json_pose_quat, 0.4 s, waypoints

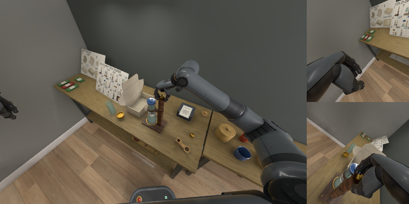R 556 -81 1077, -4 2 -100, 56 83 0, 28, tips 17 24 124, 26 69 125, 6 67 124, -14 43 56. L 443 595 1134, 1 0 -100, -77 -64 -1, 20, tips 17 -29 124, 25 -65 124, 6 -65 125, -13 -41 67. Base. Head -4 46. Camera 131 -5 1490, 69 -4 -72, -6 -100 0
{"right": {"position": [0.556, -0.081, 1.077], "rotation": [0.022, -0.293, -0.956, -0.005], "gripper": 0.028, "thumb": [0.017, 0.024, 0.124], "index": [0.026, 0.069, 0.125], "middle": [0.006, 0.067, 0.124], "ring": [-0.014, 0.043, 0.056]}, "left": {"position": [0.443, 0.595, 1.134], "rotation": [0.002, -0.905, 0.425, -0.006], "gripper": 0.020, "thumb": [0.017, -0.029, 0.124], "index": [0.025, -0.065, 0.124], "middle": [0.006, -0.065, 0.125], "ring": [-0.013, -0.041, 0.067]}, "base": [0.000, 0.000, 0.000], "head": [-0.063, 0.801]}

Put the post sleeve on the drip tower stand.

{"right": {"position": [0.555, -0.081, 1.066], "gripper": 0.013, "thumb": [0.018, 0.042, 0.118], "index": [0.025, 0.059, 0.123], "middle": [0.006, 0.060, 0.122], "ring": [-0.013, 0.043, 0.056]}, "left": {"position": [0.442, 0.595, 1.134], "thumb": [0.017, -0.028, 0.124], "index": [0.025, -0.064, 0.124], "middle": [0.006, -0.066, 0.125], "ring": [-0.013, -0.041, 0.066]}}
